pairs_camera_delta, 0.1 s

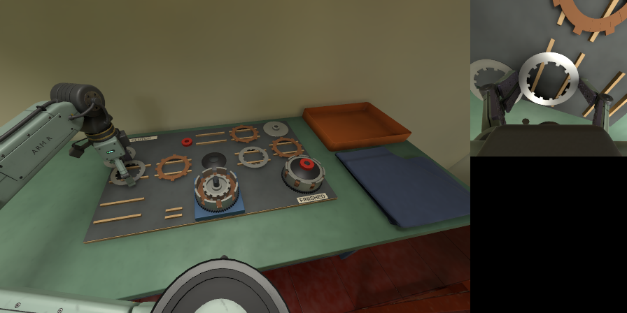R -342 47 567, 0 70 71, 55 60 -59, 102. Base. Camera 1313, 0 -70 -71

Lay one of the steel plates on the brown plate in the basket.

position x=+0 y=-2 z=-2 rotation rx=+0.0 ry=+0.0 rz=-0.1 grip=-7 | base forward=+0 left=+0 turn_left=+0.0
